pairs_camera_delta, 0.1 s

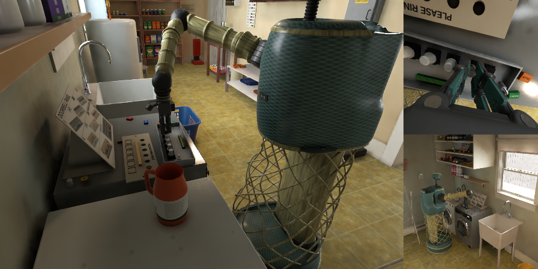R -175 -28 1145, -1 88 48, -25 -47 85, 14. Base. Camera 573, 1 -88 -47

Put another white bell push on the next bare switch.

position x=+0 y=+2 z=+1 grip=-14
